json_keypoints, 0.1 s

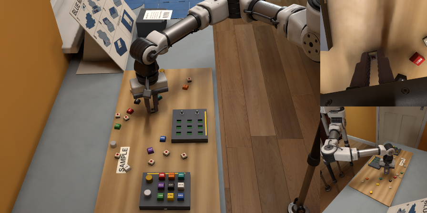R 722 -72 31, 0 0 -100, 96 29 0, 14. Base. Camera 570 855 885, 10 -73 -67, -99 -5 -9
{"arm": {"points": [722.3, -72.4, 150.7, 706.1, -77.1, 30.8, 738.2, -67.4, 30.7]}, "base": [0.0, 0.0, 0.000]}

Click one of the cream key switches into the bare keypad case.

{"arm": {"points": [722.2, -72.4, 156.7, 712.6, -75.1, 36.7, 731.8, -69.3, 36.8]}, "base": [0.0, -0.2, 0.000]}
